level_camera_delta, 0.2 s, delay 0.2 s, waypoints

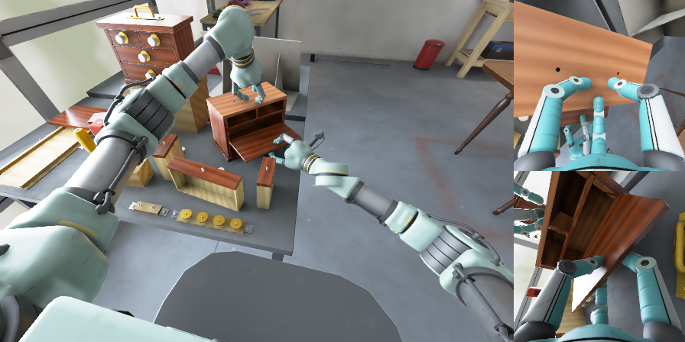R 66 451 548, -54 20 82, 9 98 -17, 17, tips 0 -2 144, 18 15 147, -18 16 147. L -14 330 651, 14 88 46, 26 -48 84, 29, tips 0 23 147, 19 -11 147, -19 -12 146. Base. Head 13 47. Camera 1322, 0 73 68, 100 0 0

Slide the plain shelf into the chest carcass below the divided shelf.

R493500511500499500485t500521484i492479493m507479493 L500512499499500500518t500500500i502485503m492485504 B500500500
